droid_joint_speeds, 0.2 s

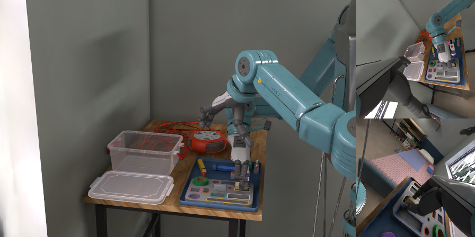R joints 32 8 -51 89 51 -71 -42, 370 56 34, -2 2 -100, -3 100 2, 6, tips 15 32 124, 15 62 125, 7 45 63. L joints 32 58 -25 132 66 -74 6, 405 216 225, 0 0 -100, -71 71 0, 96, tips 15 36 106, 21 -129 107, 4 -130 108. Torso joints 322. Base. Camera 320 1250 598, 18 -94 -30, -98 -19 1

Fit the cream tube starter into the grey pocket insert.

[0.00, 0.00, 0.00, 0.00, 0.00, 0.00, 0.00, 1.00, -0.001, -0.017, 0.007, -0.003, 0.019, 0.007, 0.000, 0.000, 0.000, 0.00, 0.00, 0.00, 0.00, 0.00, 0.00, 0.00, 0.00, 0.000, 0.000, 0.000, 0.000, 0.000, 0.000, 0.000, 0.000, 0.000, 0.000, 0.000, 0.000, 0.00]
